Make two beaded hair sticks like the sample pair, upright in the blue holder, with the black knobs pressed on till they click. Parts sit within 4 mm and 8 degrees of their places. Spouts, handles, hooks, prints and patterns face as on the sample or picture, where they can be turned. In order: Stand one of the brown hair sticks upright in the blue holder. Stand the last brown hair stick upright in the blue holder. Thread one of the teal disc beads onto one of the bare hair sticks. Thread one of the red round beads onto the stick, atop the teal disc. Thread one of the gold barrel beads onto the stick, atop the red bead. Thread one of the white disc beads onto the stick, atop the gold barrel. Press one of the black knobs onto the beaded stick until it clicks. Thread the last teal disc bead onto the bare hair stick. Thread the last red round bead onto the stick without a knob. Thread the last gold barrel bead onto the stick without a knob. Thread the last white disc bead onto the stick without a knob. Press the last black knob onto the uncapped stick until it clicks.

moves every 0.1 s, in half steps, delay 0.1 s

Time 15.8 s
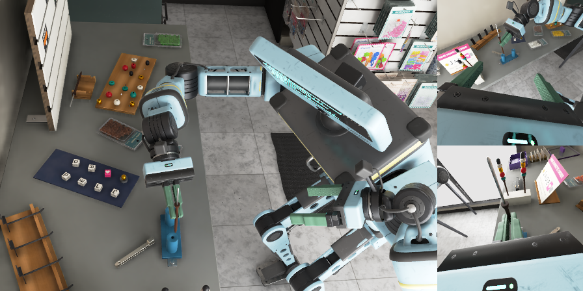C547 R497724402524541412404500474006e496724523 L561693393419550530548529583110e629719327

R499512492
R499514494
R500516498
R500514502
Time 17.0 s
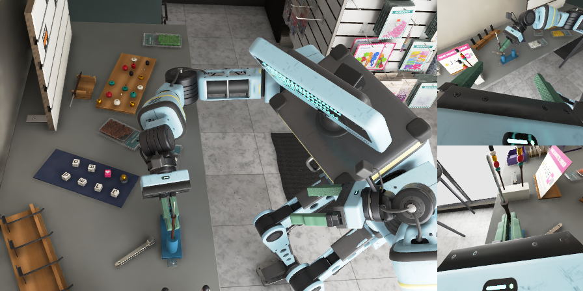C547 R497735401524541412403500474006e496728523 L561693393419550530548529583110e629719327

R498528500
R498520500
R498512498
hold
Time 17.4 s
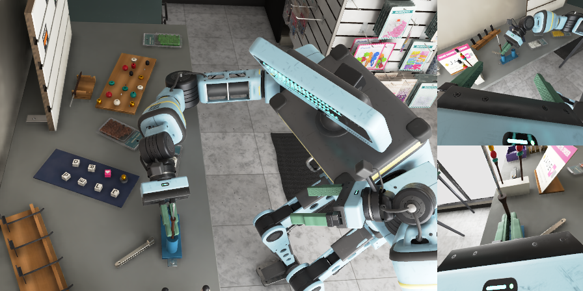C547 R497740401524541412404500474006e496732523 L561693393419550530548529583110e629719327

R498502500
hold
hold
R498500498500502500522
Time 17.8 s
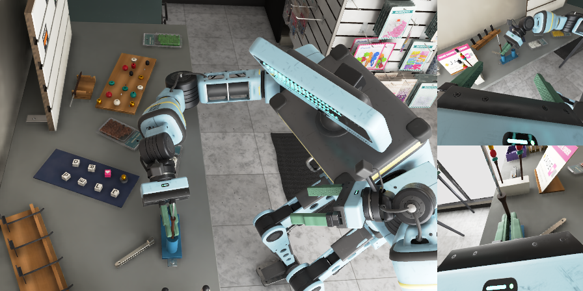C547 R497741401524541412404500474006e497732523 L561693393419550530548529583110e629719327

hold
hold
hold
R502500502
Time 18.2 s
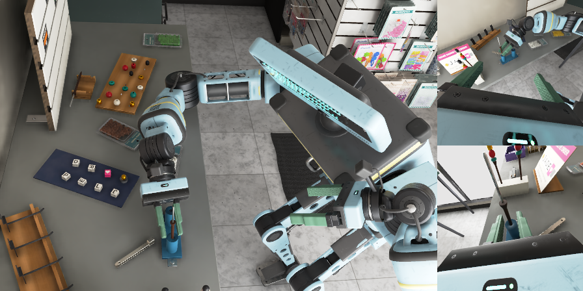C547 R496741401523541412403500475028e496732524 L561693393419550530548529583110e629719327

R499496508
R495488519502500502500
R487474536507502503500
R480466554513506506503
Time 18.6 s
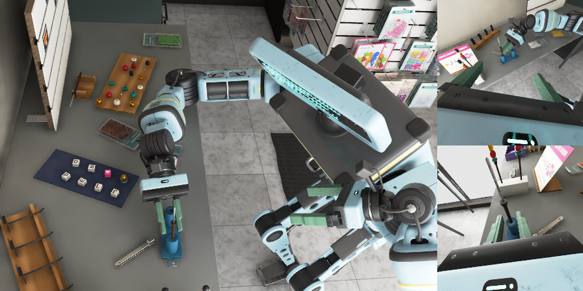C547 R496739404523542412403500475028e496731525 L561693393419550530548529583110e629719327

R470472569520508509500e498444551
R460484581526510510500
R451498590528510510500
R445506593530510510500
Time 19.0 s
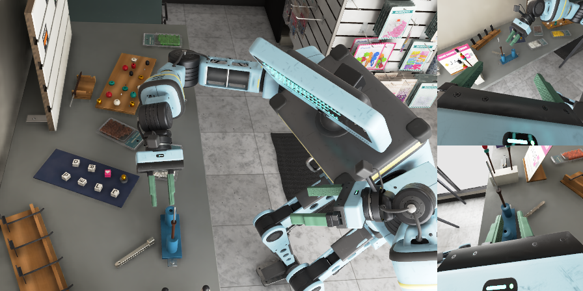C547 R488733420514557419402497481031e496721536 L561693393419550530548529583110e629719327

R446510595530512512500
R445510593528512512500
R446510595528510512500e515472546
R446510595528510512500
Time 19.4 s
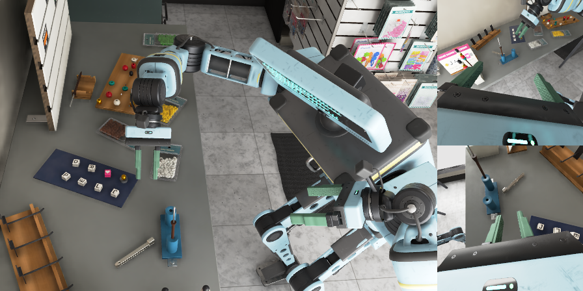C547 R476736441502574432401492489031e499715547 L561693393419550530548529583110e628719327

R444508595528512512500
R444508595528512512500
R444508595530512512500
R446508597530512510500e514480528
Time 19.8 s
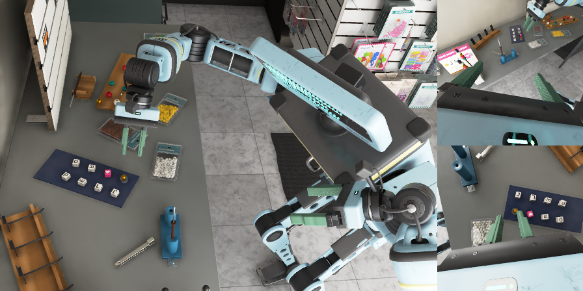C547 R464737462489586450401485495031e502711556 L561693393419550530548529583110e629719327

R446508597528510510500
R444506597528510512500
R446506597528512512500
R446506597528512512500
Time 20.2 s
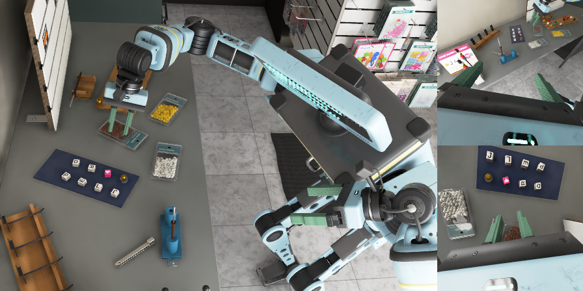C547 R450739487477594473403477500031e505708562 L561693393419550530548529583110e629719327

R444504597528512512500e508490515
R446504595528512512500e508488511
R446504597530512512500
R446504597530510512500
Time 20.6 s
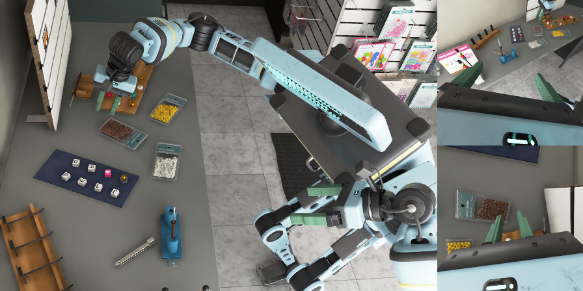C547 R440740506469595494405469503031e507706565 L561693393419550530548529583110e629719327

R446504597528510512500
R446502599528512512500
R446502599528512512500e501498504
R447504593528512512500e502496502
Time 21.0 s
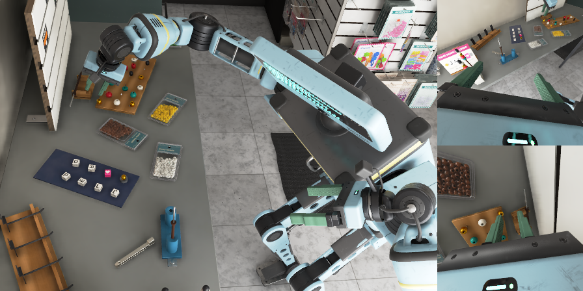C547 R428740528462591517408461503031e508707566 L561693393419550530548529583110e629719327

R451510578526512512500e497500494
R458516559526510512500e492502489
R469518535520506509500e492506487
R482514513513504506500
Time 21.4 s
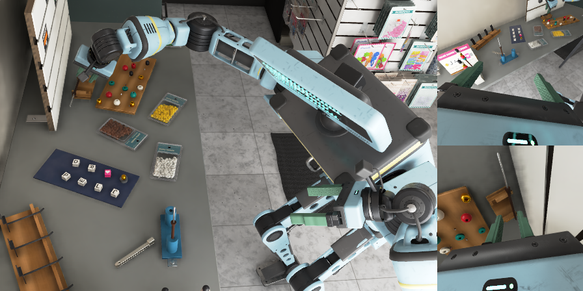C547 R418743544457582537412453501031e507707565 L561693393419550530548529583110e629719327

R492508503
hold
hold
hold
R496510499500500500487
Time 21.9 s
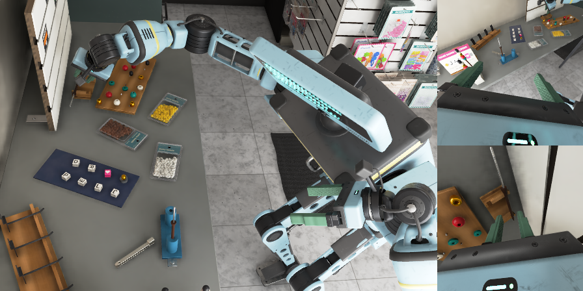C547 R417745545456580541413451501031e506707563 L561693393419550530548529583110e629719327

R490520500
R484530500
R480534499
R482532499
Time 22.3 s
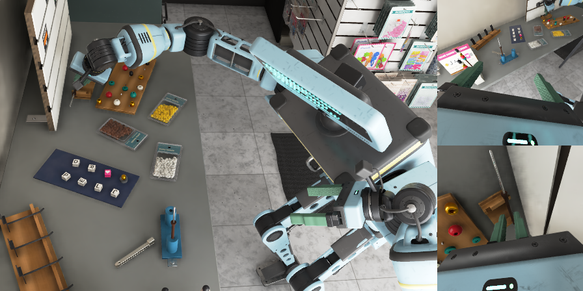C547 R414750545456580541413451501018e505709562 L561693393419550530548529583110e629719327

R486524498
R492516499
R496508501
hold
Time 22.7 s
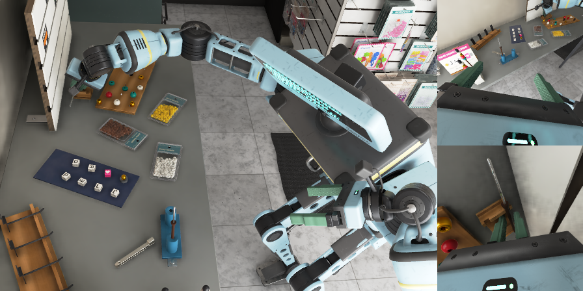C547 R411754545456580541413452501018e503711559 L561693393419550530548529583110e629719327

hold
R500500500500500500482
hold
hold
hold
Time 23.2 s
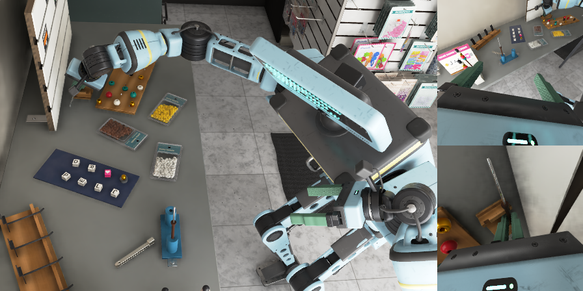C547 R411754545456580541413451501006e503711559 L561693393419550530548529583110e629719327

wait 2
R500492500
R502480498
R507468491496498499500
R517462479491496497500
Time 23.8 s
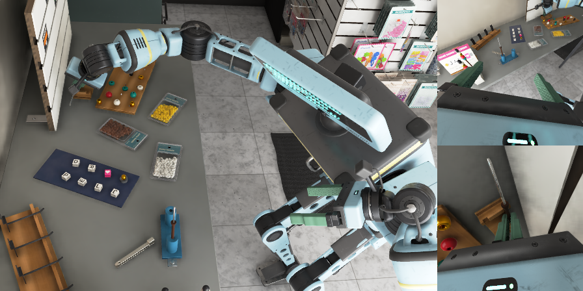C547 R411753545456580541413451501006e503711559 L561693393419550530548529583110e629719327

R534466458485494494500e511480517
R549474436478492491500
R561478420474490490500
R564482417472488488500
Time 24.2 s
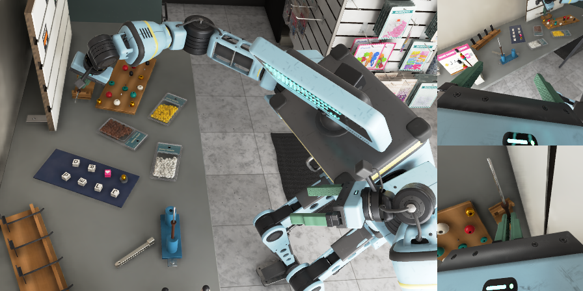C547 R418745536457585530411455502006e505707562 L561693393419550530548529583110e629719327

R568484415472488486500
R568484415472488486500e506492511
R568482413470488486500
R568480415470488486500
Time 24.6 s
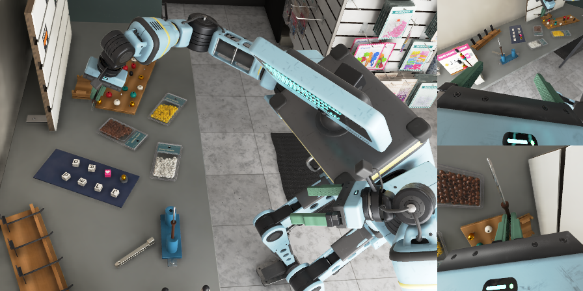C547 R433741517463593507407463502006e507707565 L561693393419550530548529583110e629719327

R568482413470488486500
R568482413470488486500
R570480413470488486500e498496498
R570478415470488488500
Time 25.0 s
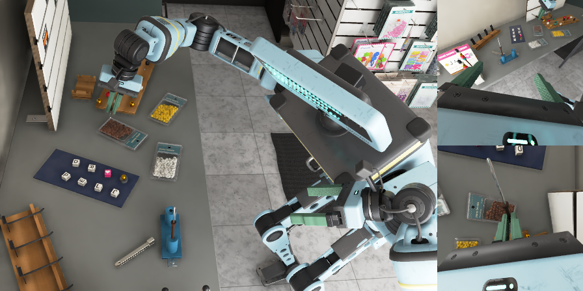C547 R447737498473595483404472501006e507707566 L561693393419550530548529583110e629719327

R568478413470488488500
R568480413470488486500
R568478415472488486500
R568476417472488488500e495498491
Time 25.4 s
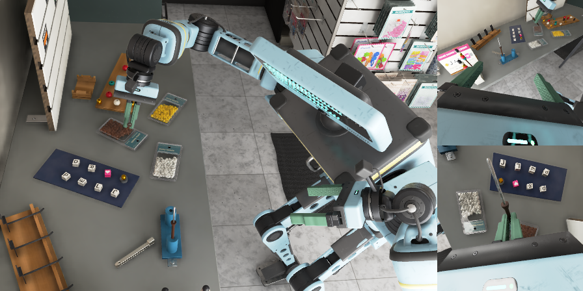C547 R463732479484590460402481497006e507707565 L561693393419550530548529583110e629719327

R568476415470488488500
R568476417470488488500
R568476417470488486500
R568476417470488488500
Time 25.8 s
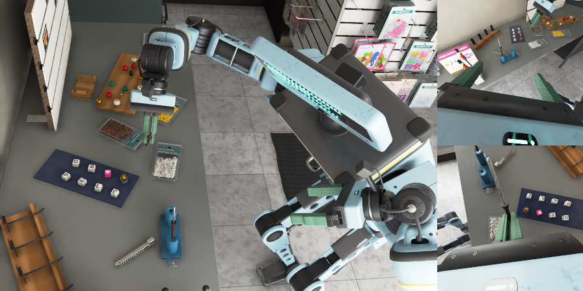C547 R478727460496580441401488492006e505708561 L561693393419550530548529583110e629719327

R567476419470488488500
R569474419470488488500e485510468
R567474419472488488500e484510464
R565476423472488488500e486512462
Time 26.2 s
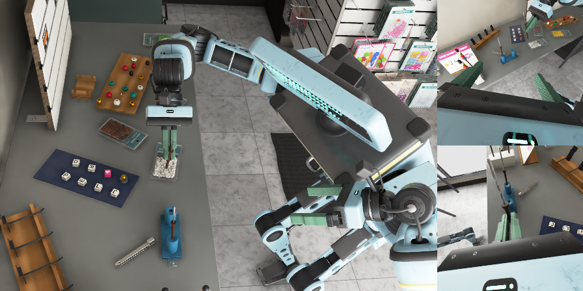C547 R493722442508565424401495485006e502711555 L561693393419550529548529583110e628719327

R552488440472488488500
R540504456472490488500
R520514475478492491500
R507514491487496496500
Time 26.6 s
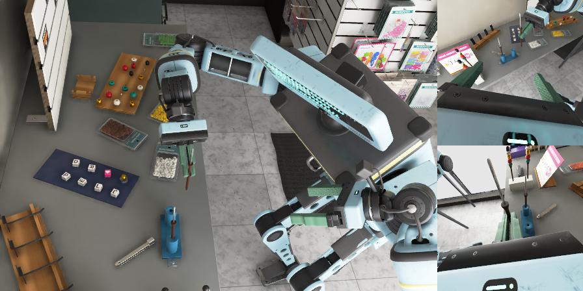C547 R505719428520546414403499477006e499716549 L561693393419550530548529583110e629719327

R502508498494498499500
hold
hold
hold
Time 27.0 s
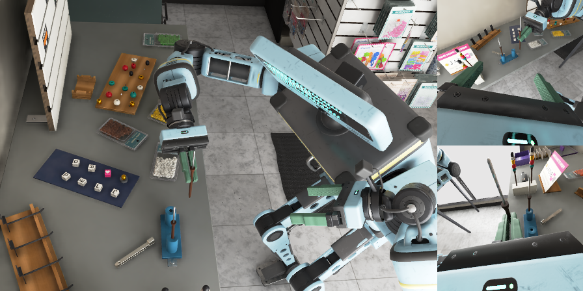C547 R505721427523540411403499474006e499720549 L561693393419550530548529583110e629719327

R487504496
R474508488
R465512483
R463512481
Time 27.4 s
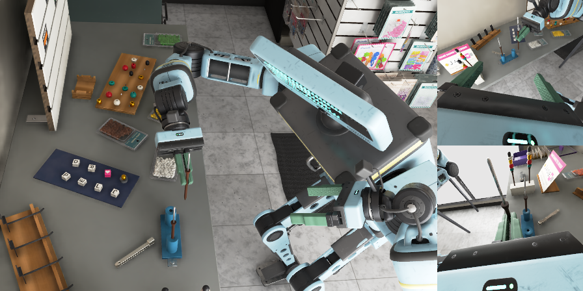C547 R502722425523541412403500474006e499721547 L561693393419550530548529583110e629719327

R465510483
R470510486
R482510489
R495512493
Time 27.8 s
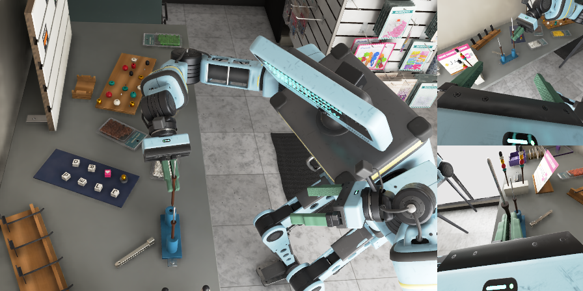C547 R495725421523541412403500474006e498724542 L561693393419550530548529583110e629719327

R499512494
R499512494
R499514496
R500516500
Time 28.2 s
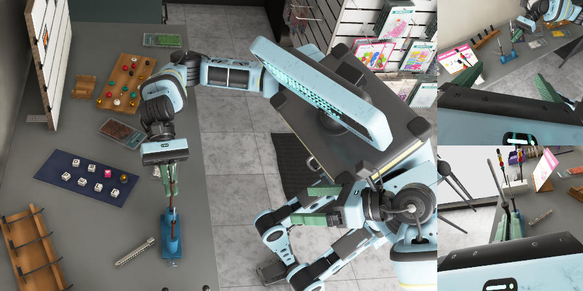C547 R494727420523541412403500474006e498725541 L561693393419550530548529583110e629719327

R500510502
hold
hold
R500510500
R500520500
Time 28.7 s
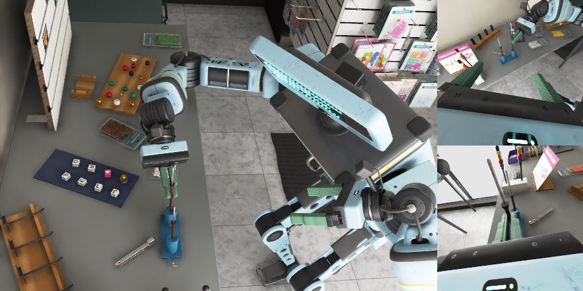C547 R494729420523541412403499474006e498726541 L561693393419550530548529583110e629719327

R500532500e501510504
R500540500e501512506
R500536500
R500526500
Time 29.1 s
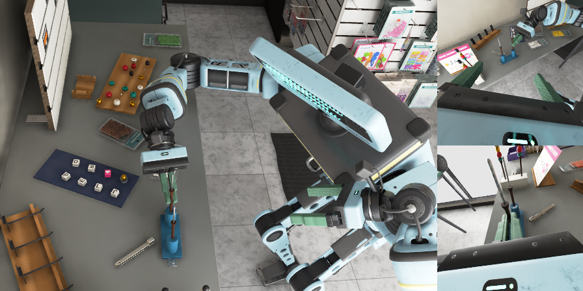C547 R494736420523541412403500474006e498729542 L561693393419550529548529583110e629719327

R500520500
R500512500
R498508500
hold
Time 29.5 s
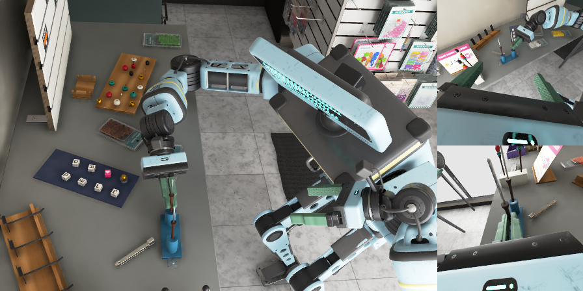C547 R494739420523540411403499474006e499731543 L561693394419550530548529583110e629719327

hold
R500508500502500500523
hold
hold
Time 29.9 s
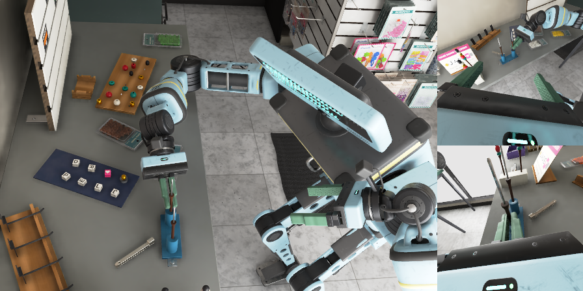C547 R494740420523540412403500474014e499731543 L561693393419550530548529583110e629719327

R500498500
R498496502
R497494509
R495484521
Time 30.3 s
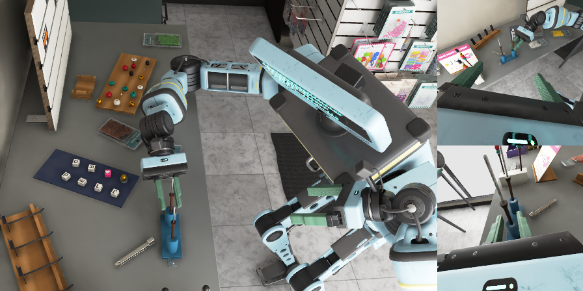C547 R494740420523541412403500474029e499731543 L561693393419550530548529583110e629719327

R491470534
R489454536
R493440531
R495442521
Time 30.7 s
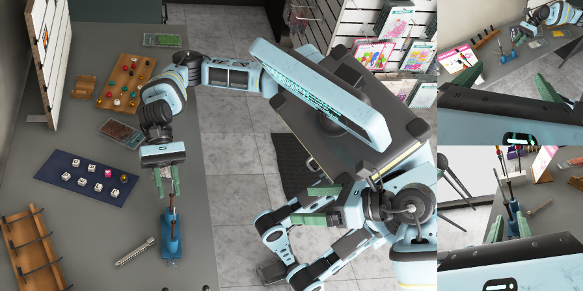C547 R493734427523541412403500475029e500729548 L561693394419550530548529583110e629719327

R497458509
R500476500
hold
R500498500
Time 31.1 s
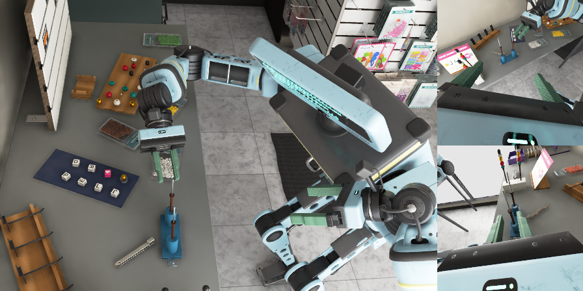C547 R492724429523541412403500474029e499725549 L561693393419550530548529583110e629719327

hold
hold
B497502496
B489509484
B478518469
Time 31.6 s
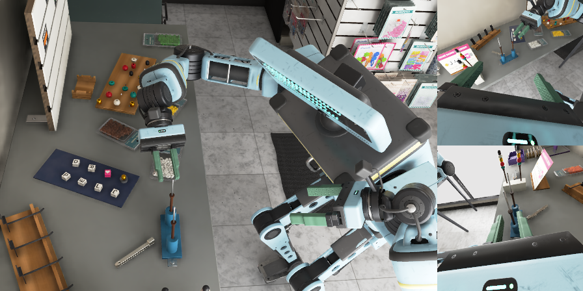C547 R492724430523541412403500475029e500724549 L561693394419550530548529583110e628719327

B471525457
B468527454
B472524459
B480517471
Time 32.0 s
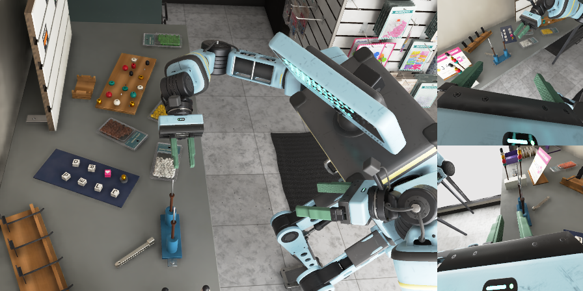C547 R502724442512541409401500486029e524724559 L566693398423550539558529576110e625719324

B491507487
hold
hold
hold
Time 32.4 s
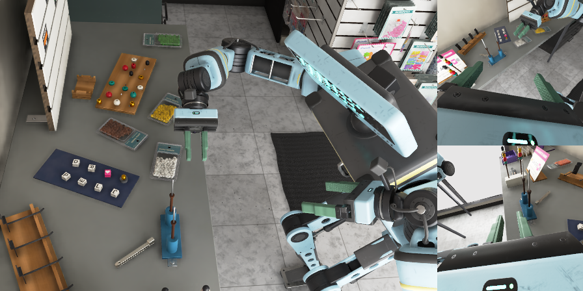C547 R508724447507541409400500492029e535724563 L569693400425550543562529573110e624719322

hold
hold
hold
hold
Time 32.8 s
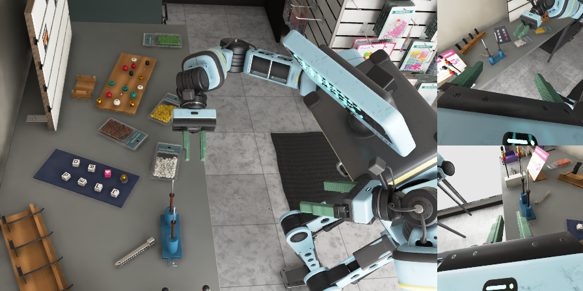C547 R507724447508541409400500491029e535724563 L569693400425550543562529573110e624719323

R498500500500500502500
R492500501499502504500
R484500502500502510500
R476500504498504516500
R466496505497506523500
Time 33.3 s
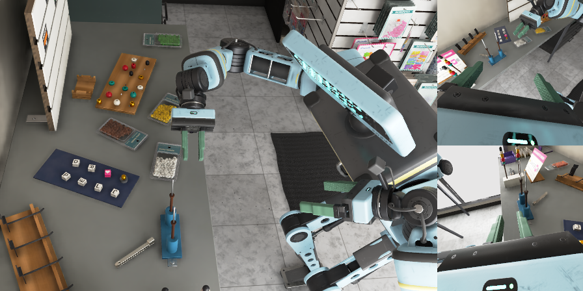C547 R505724447505541409400496492029e535725563 L569693400425550543562529573110e624719323

R457496509498508529500
R449494512499508536500
R444492515500508542500e503490508
R438488519503510546500e503490508
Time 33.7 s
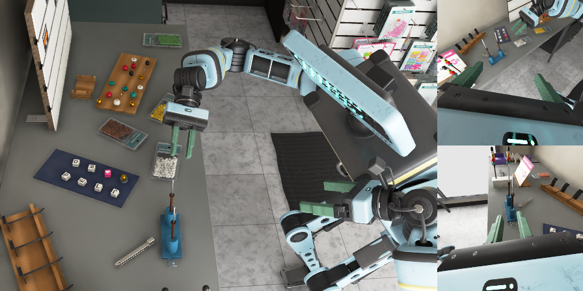C547 R495723450490539409405470498029e536724565 L569693400425550543562529573110e624719323

R433484524504512552500e506490511
R426480529505512560500e506490511
R424474534508512564500e506492511
R425470538510512567500e506494511
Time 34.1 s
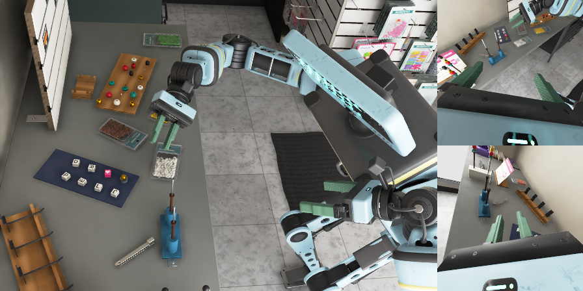C547 R481720455470534411421438503029e537722566 L569693400425550543562529573110e624719323

R424462544515512573500e508492515
R427456550520512578500e508488515
R431450553524514581500
R436446556529514583500
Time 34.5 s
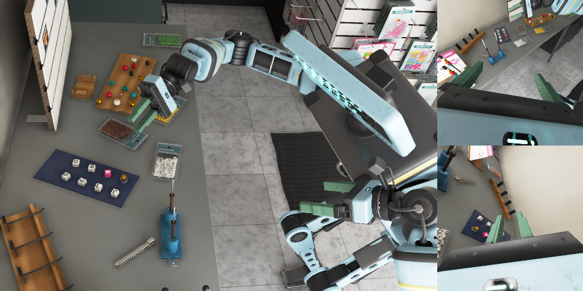C547 R465712464447521418466406498029e538720569 L569693400425550543562529573110e624719323

R446442557533514586500
R452440560538514589500
R462440558544516588500
R472440555548516590500
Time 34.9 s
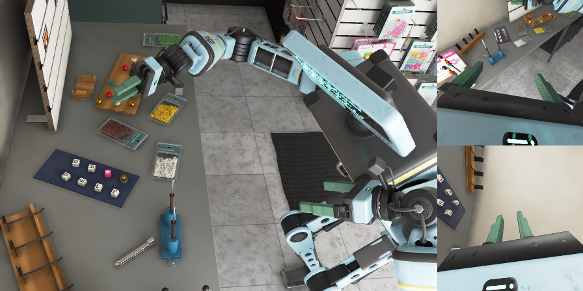C547 R453699477431500427529408473029e540719572 L569693400425550543562529573110e624719323

R481444551552516589500
R489450548556518589500
R498456543560518588500
R502464540564518587500
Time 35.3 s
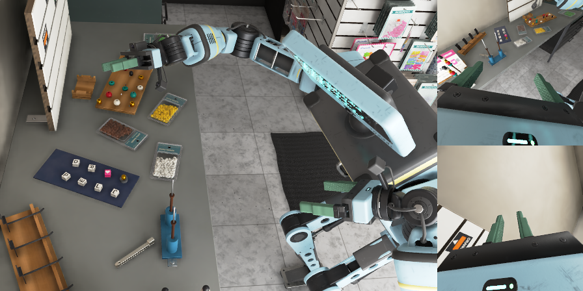C547 R449687488430480432570463439029e542717576 L569693400425550543562529573110e624719323

R507474533565516585500
R511486531567516583500
R512498526569514579500
R510510527570514576500e510498513
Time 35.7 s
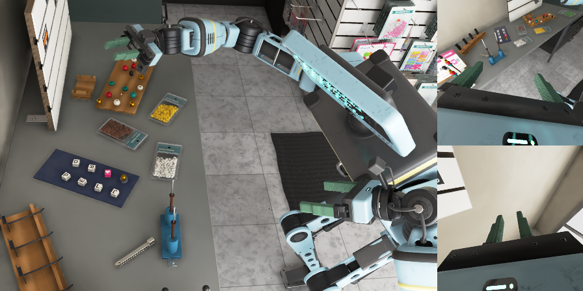C547 R450681496438472427560543432029e545714579 L569693400425550543562529573110e624719323

R508520527572512574500
R506532529573510570500
R505536532573510568500
R501546534572508562500
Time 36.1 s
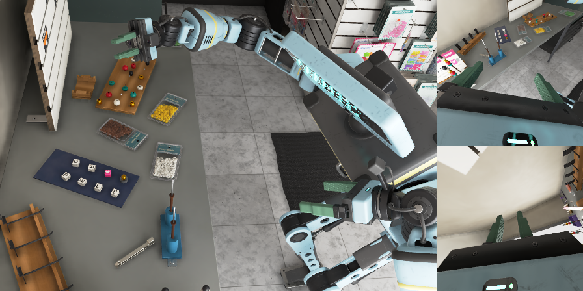C547 R452686503445484418507597476029e549713583 L569693400425550543562529573110e623719323

R498552539571504556500
R494556543571502552500
R493556548568500546500
R492556554565500541500
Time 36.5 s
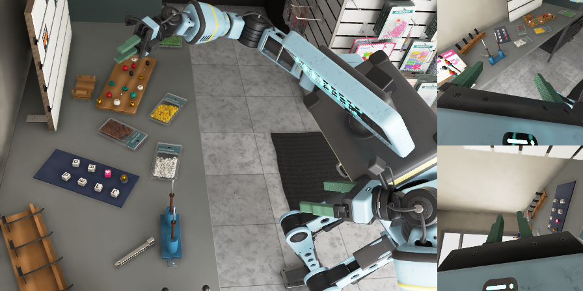C547 R452696511445504417470592524029e551713585 L569693400425550543562529573110e623719323

R492556556562498535500
R493554558559498531500
R493550558557498528500
R495546557552496522500
